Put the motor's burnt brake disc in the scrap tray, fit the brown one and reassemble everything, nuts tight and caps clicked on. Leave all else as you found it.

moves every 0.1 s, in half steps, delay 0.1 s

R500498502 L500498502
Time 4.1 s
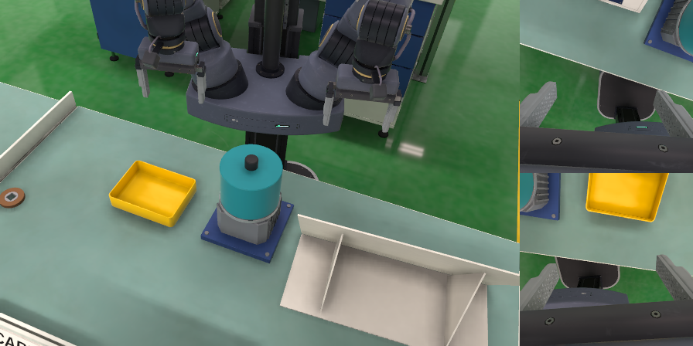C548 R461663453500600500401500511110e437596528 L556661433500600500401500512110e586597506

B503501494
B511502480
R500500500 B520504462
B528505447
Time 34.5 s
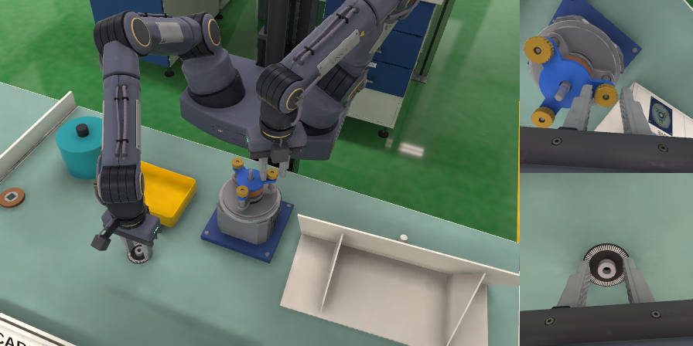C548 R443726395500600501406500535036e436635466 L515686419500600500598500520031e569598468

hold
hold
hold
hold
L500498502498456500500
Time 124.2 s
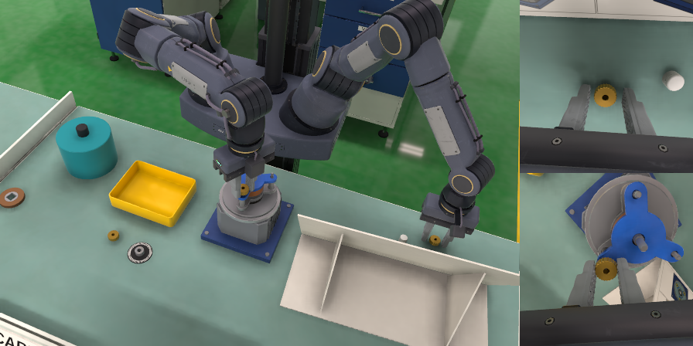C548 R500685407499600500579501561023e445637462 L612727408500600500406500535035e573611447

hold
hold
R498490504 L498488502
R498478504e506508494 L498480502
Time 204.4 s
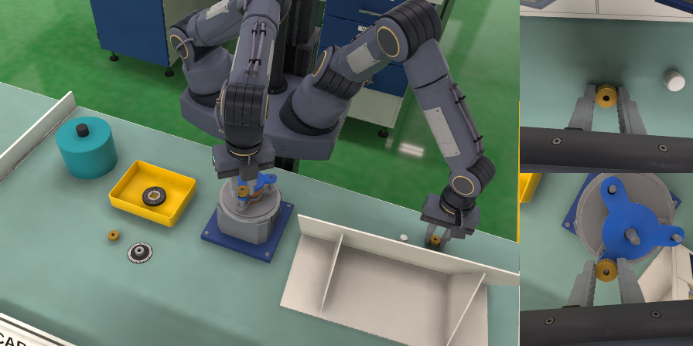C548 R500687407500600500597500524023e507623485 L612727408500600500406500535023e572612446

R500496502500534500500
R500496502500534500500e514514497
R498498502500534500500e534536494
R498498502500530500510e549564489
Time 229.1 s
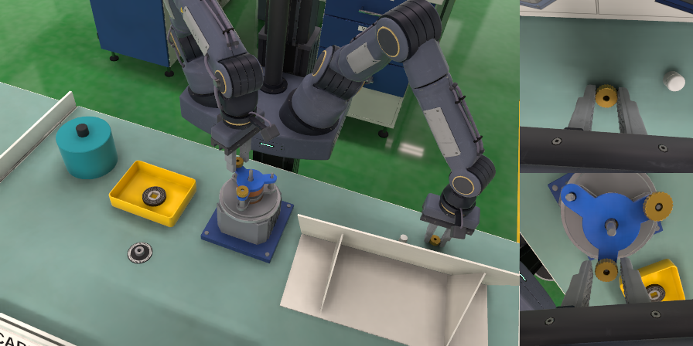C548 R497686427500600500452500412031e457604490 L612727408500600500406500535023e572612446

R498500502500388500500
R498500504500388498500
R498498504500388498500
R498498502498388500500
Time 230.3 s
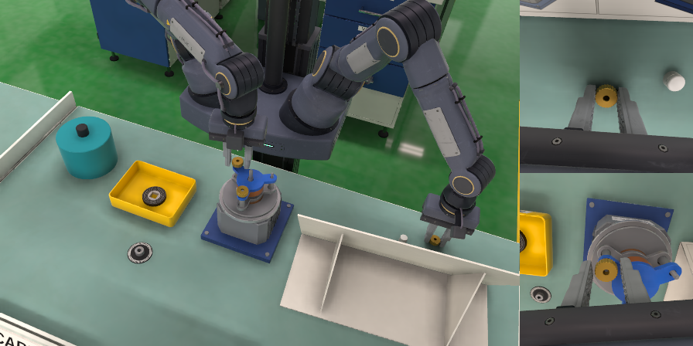C548 R496686427500600500599500485031e446610484 L612727408500600500406500535023e572612446

hold
hold
hold
hold
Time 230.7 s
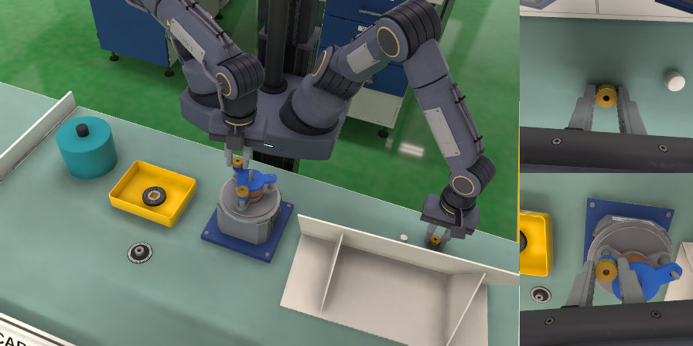C548 R496686427499600500599501485024e446610484 L612727408500600500406500535023e572612446

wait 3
R500498502500546498500
R500498502500590498500
R500498502498608500500
R500498502498610500500
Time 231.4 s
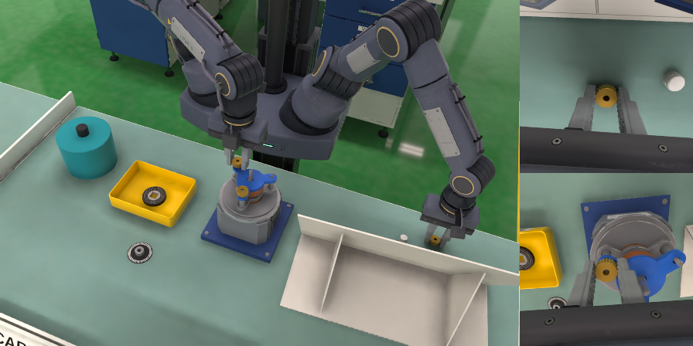C548 R496686427500600501585500447024e449608486 L612727408500600500406500535023e572612446

R500498502500612500500
R500498502500612500500
R500498502498612500500
R500498502500612500500
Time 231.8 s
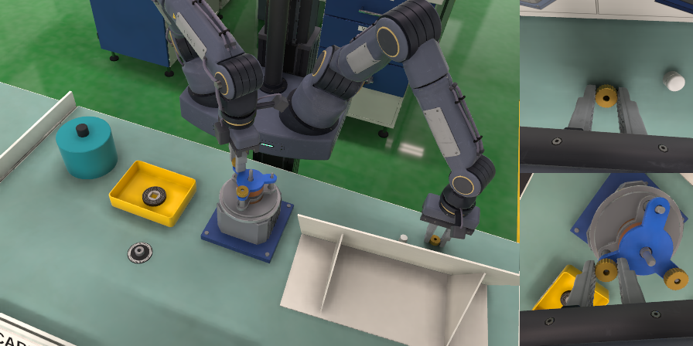C548 R496686427500600500521500402024e454605489 L612727408500600500406500535023e572612446

R500498502500612500500
R500498502498610500500
R500498502500612500500
R500498502500612500500
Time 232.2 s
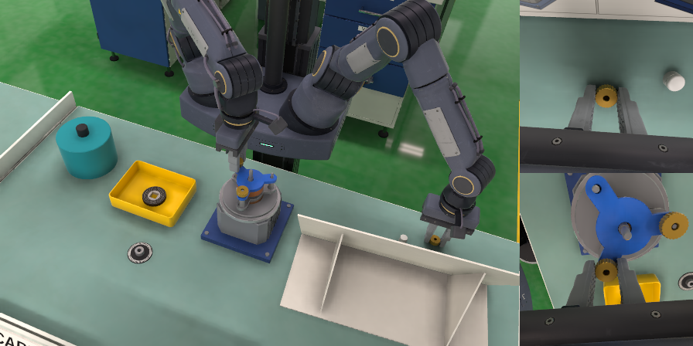C548 R496686427500600500444500417024e459603491 L612727408500600500406500535023e572612446

R500498502500610500500
R500498502500612500500
R500496502500612500500
R500496502500612500500
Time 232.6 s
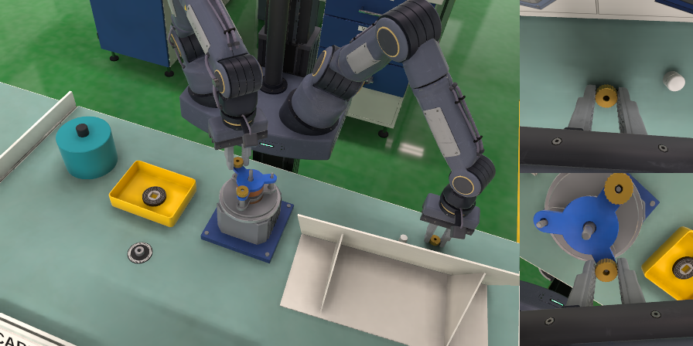C548 R496686427500600500401500483024e465602494 L612727408500600500406500535023e572612446

R500496502500610500500
R500496502500610500500
R500496502500612500500
R500496502500610500500
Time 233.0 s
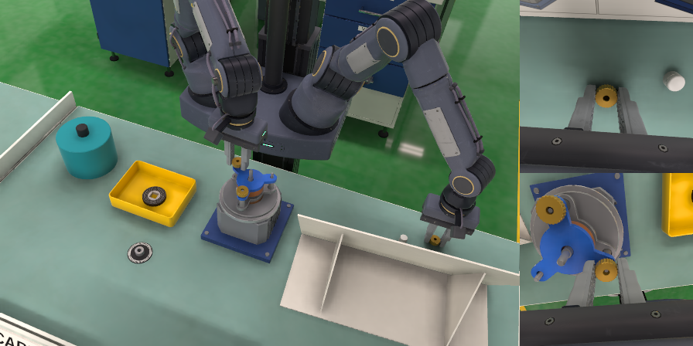C548 R496686427500600500419500559024e470601496 L612727408500600500406500535023e572612446

R500496502500612500500
R500496502500612500500e543500511
R500496502500610500500
R500496502500612500500
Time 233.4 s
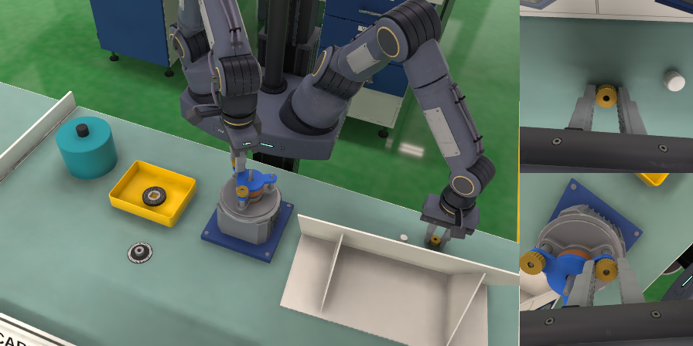C548 R496686427500600500486500599024e478600499 L612727408500600500406500535023e572612446

R500496502500610500500
R500496502502610500500
R500496504502610500500
R500496504500612500500
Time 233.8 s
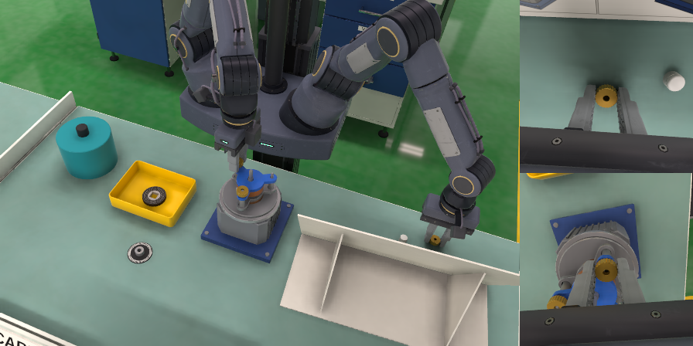C548 R496686427500600500562500579024e486602500 L612727408500600500406500535023e572612446

R500496504500610500500e555516508
R500498504502608500500e585532508
R500498504502584500500e601546507
R498498504500558502500e610564503
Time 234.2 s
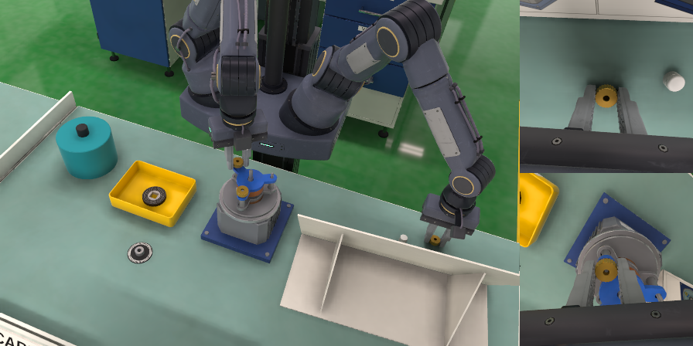C548 R496686427501600500599499513024e502607502 L612727408500600500406500535023e572612446

R498498504500546502500e616586494
R498498504500544502500e619616482
R498498504500540502510e608642469
R500496504500524502507e568610471
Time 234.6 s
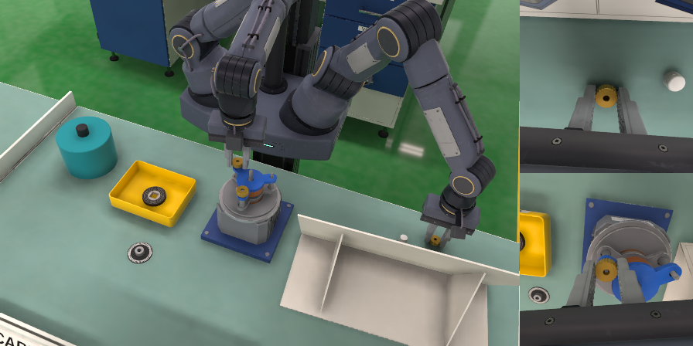C548 R496686427501600500597499478024e525630499 L612727408500600500406500535023e572612446

hold
hold
hold
hold
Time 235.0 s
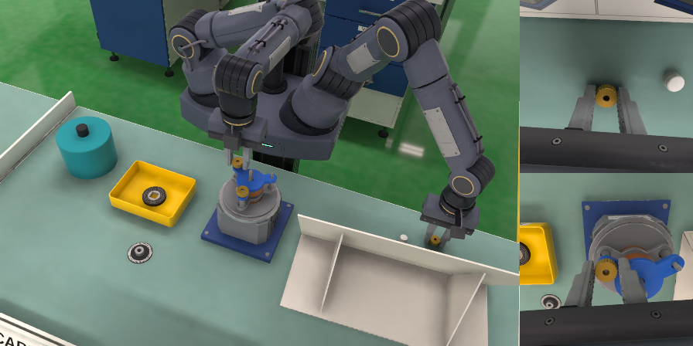C548 R497686427500600500596500471031e528635498 L612727408500600500406500535023e572612446

R496500500500492500500
R496500500500454500500
R496500502500412500500e488478507
R498498502500390500500
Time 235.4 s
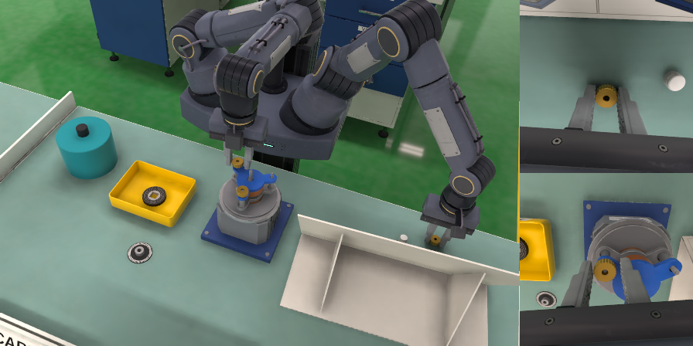C548 R497686427500600501600500493031e527633499 L612727408500600500406500535023e572612446

R498498502498386500500e483470509
R498498502498384500500
R498498504500386500500e480468507
R500498502500382500500
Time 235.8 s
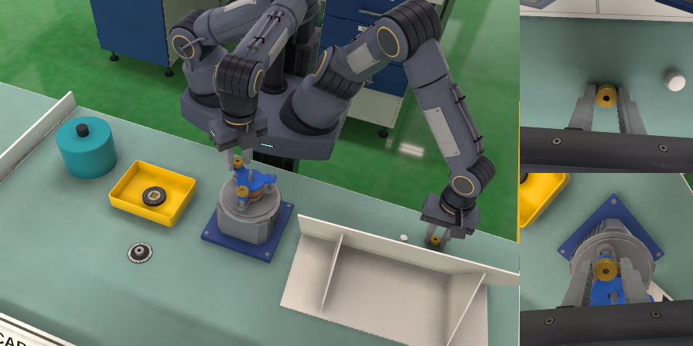C548 R496686427500600500573500569031e523626501 L612727408500600500406500535023e572612446

R500498502500384500500e474468504
R498498504500384500500
R498498502500384500500e470468504
R498498502500384498500
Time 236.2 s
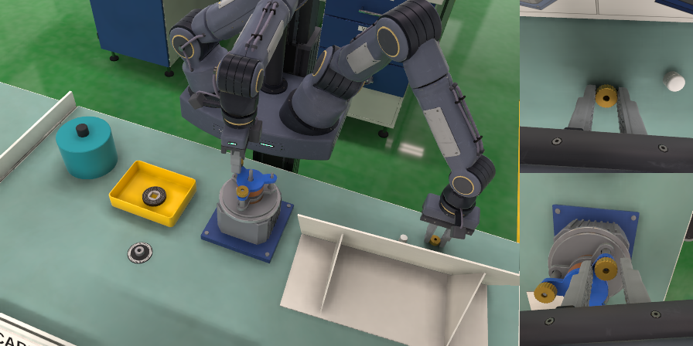C548 R497686427500600500498500600031e517619502 L612727408500600500406500535023e572612446

R498498502500384500500e466470500
R498498504500384500500
R500498502500384500500e466474500
R500498502500384500500
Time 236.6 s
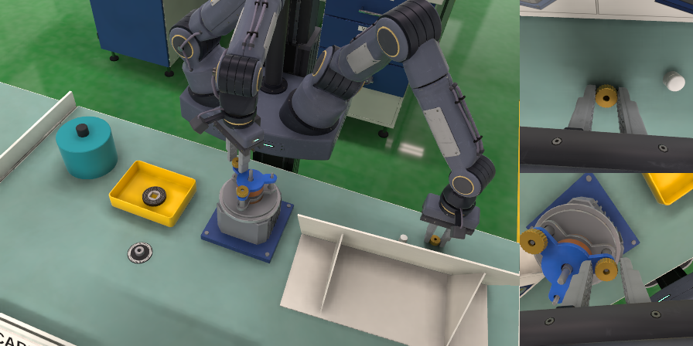C548 R497686427500600500424500565031e509612503 L612727408500600500406500535023e572612446

R500498502500384500500
R498498502500386500500e460476497
R498498502500384500500
R498500504500384500500e460482497
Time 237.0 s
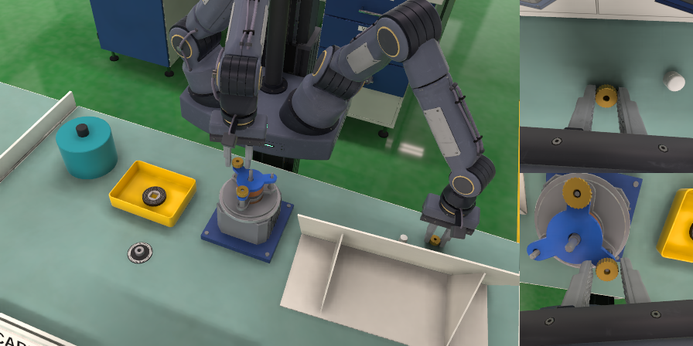C548 R497686427500600500401500487031e501607502 L612727408500600500406500535023e572612446

R498498504500384500500
R498498502500386500500e459484493
R500498502500386498500
R500500502500386498500e461488491
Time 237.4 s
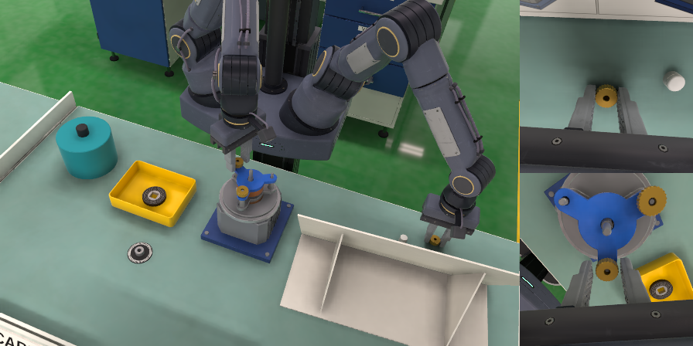C548 R496686427500600500443500418031e491603501 L612727408500600500406500535023e572612446

R498498502500384500500
R498498502500386500500
R498498502500384500500e461494491
R498498502498384500500
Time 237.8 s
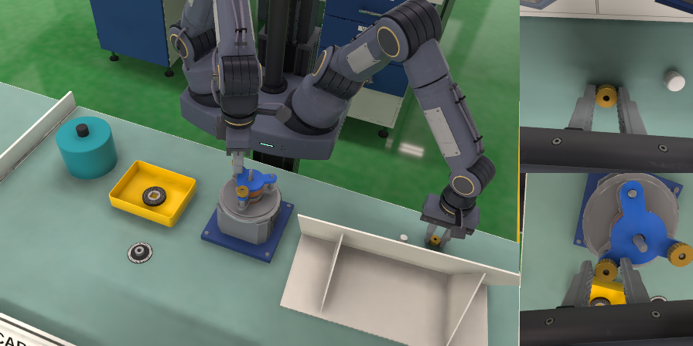C548 R496686427500600501524501403031e483601499 L612727408500600500406500535023e572612446

R500498504498386498500
R500498504500384498500e465498490
R498500502500384500500
R500498502500386500500
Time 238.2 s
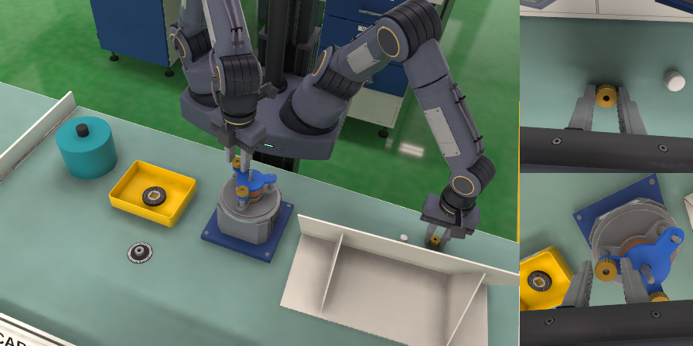C548 R497686427500600500588500452031e475601497 L612727408500600500406500535023e572612446

R498498502500392500500
R498498504500430500500
R498498504500474500500
hold
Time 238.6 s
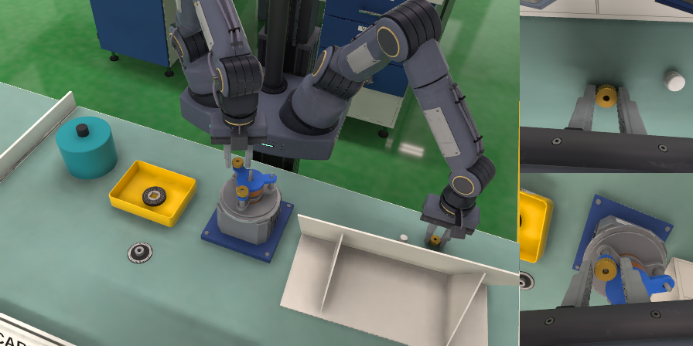C548 R496686427500600500599500512031e470601496 L612727408500600500406500535023e572612446

R500498502500500500469
hold
hold
hold
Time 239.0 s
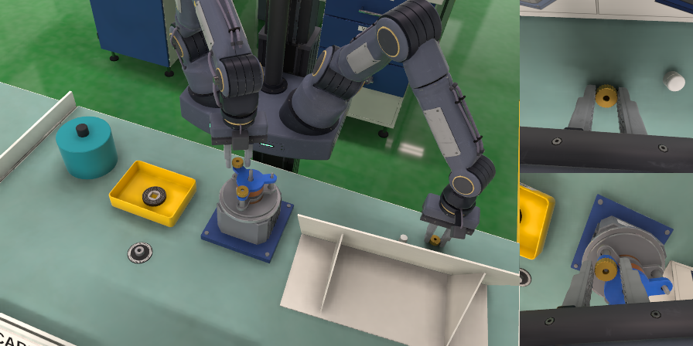C548 R496686427500600501599500513024e470601496 L612727408500600500406500535023e572612446

hold
hold
R500500502498548498500
R500500502498594498500
R500500502500616500500
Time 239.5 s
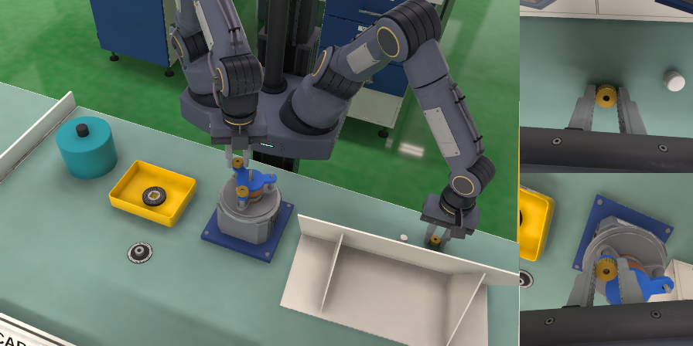C548 R496686427500600500600500491023e472600497 L612727408500600500406500535023e572612446

R500500502500614500500e539502509
R500500502500616500500
R500500502500614500500
R500500502500616500500e541504509
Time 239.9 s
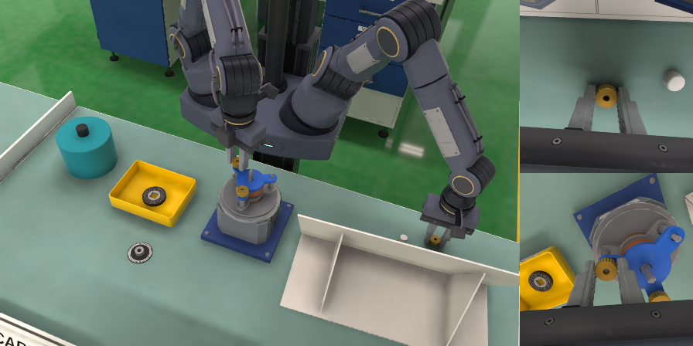C548 R496686427500600500560500420023e479601499 L612727408500600500406500535023e572612446

R500500502500616500500
R500500502500616500500
R500500502500616500500e545510507
R500500502500616500500
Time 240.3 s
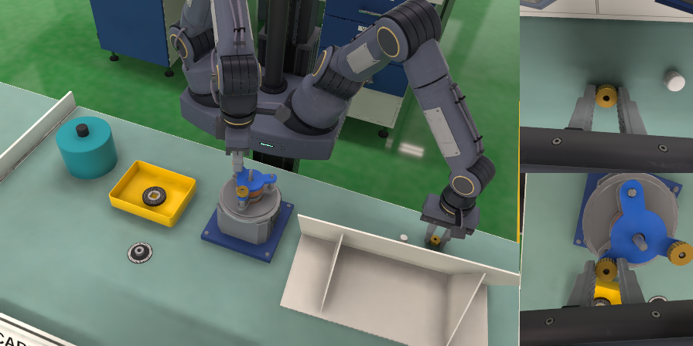C548 R496686427500600500480500402023e488602501 L612727408500600500406500535023e572612446

R500500502500614500500
R500500502500616500500e546518505
R500500504500618500500
R500498504500616500500
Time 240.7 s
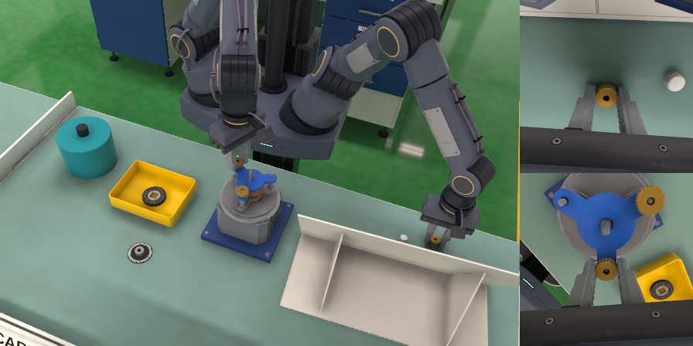C548 R496686427500600500414500448023e497605502 L612727408500600500406500535023e572612446

R500498504500618500500e546524501
R500498504500614500500
R500498504500616500500
R500498504500614500500e544528497
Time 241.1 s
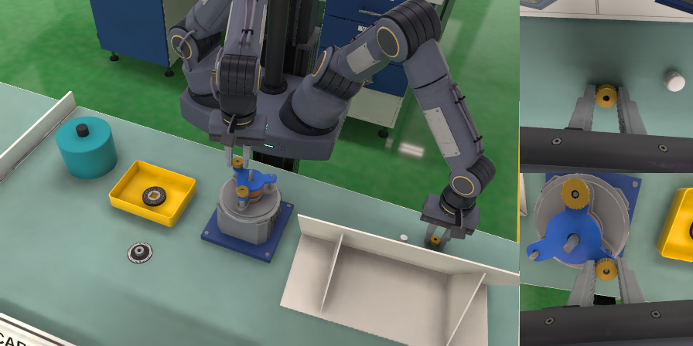C548 R496686427500600500404500529023e505609503 L612727408500600500406500535023e572612446

R500498504500616500500
R500498502500618500500
R500498502500614500500e540534493
R500498502500614500500
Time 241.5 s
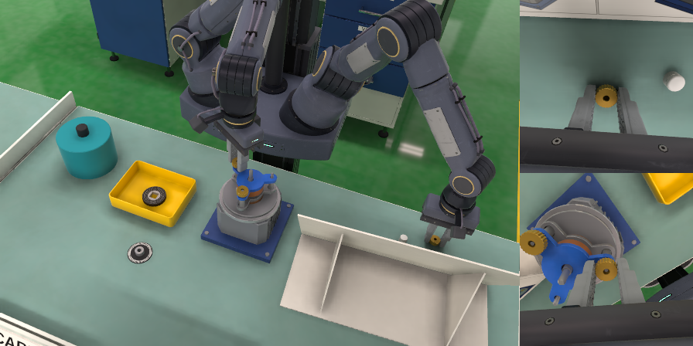C548 R496686427500600500458500591023e514616502 L612727408500600500406500535023e572612446

R500498502500614500500
R500498502500616500500e532538492
R500498502500618500500
R500498502500616500500
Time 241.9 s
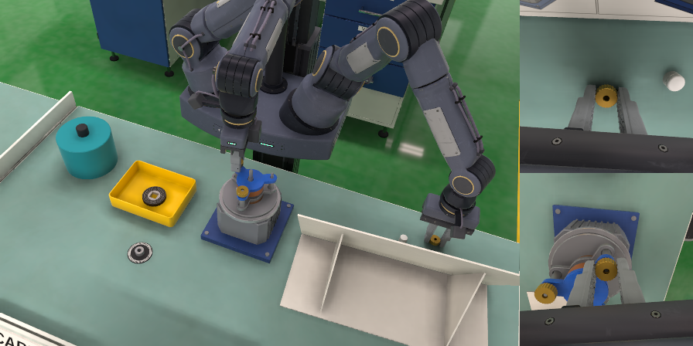C548 R496686427500600500540500592023e521623501 L612727408500600500406500535023e572612446

R500498502500614500500e525536490
R500498502500614500500
R500498502500616500500e521536489
R500498502500618500500
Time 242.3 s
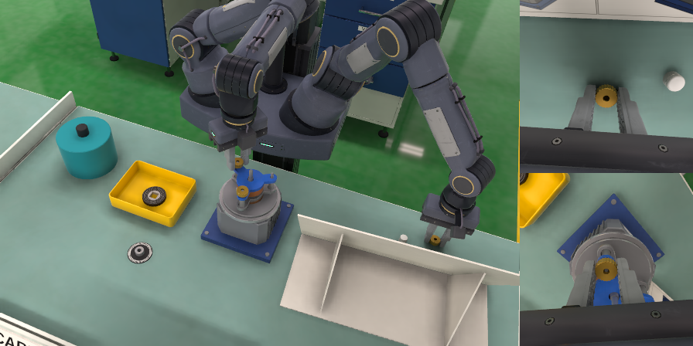C548 R496686427500600500595500532023e526630499 L612727408500600500406500535023e572612446

R500498502500606500510e519538489
R500498502500570500508
hold
hold
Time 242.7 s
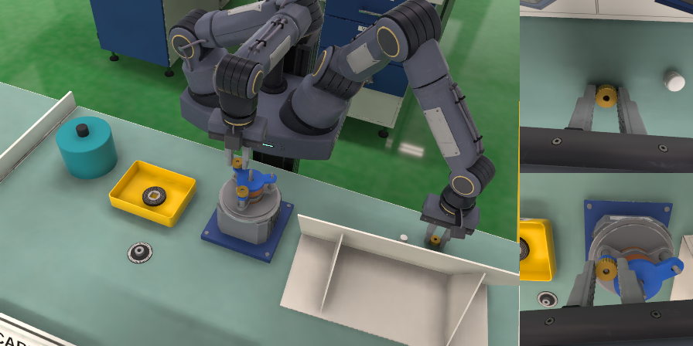C548 R497686427500600500596500472030e528635498 L612727408500600500406500535023e572612446

R496500504500492500500
R496500502500454500500
R498498502500412500500e488478507
R498498502500390500500
